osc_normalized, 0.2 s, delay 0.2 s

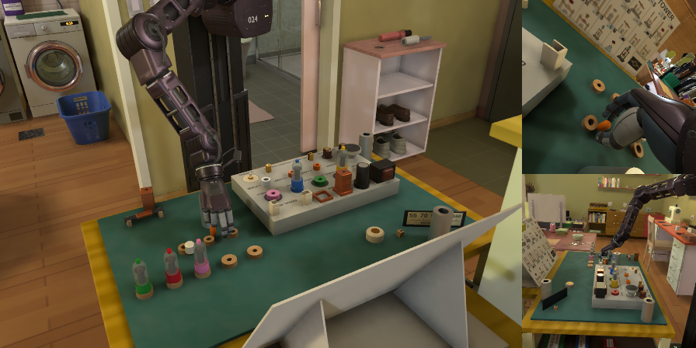R 383 -457 40, 0 0 -100, 84 -54 0, 24, tips 12 21 105, 20 58 105, 5 58 106, -8 34 55, -18 33 50. Base. Camera 999 -1020 640, -58 66 -49, 76 64 -4

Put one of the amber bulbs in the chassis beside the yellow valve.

[0.000, 0.000, 0.000, 0.000, 0.000, 0.000, 0.69, -0.001, 0.045, 0.000, 0.002, -0.028, 0.002, 0.000, -0.036, 0.002, 0.000, 0.000, 0.000, 0.000, 0.000, 0.000, 0.000, 0.000, 0.000]
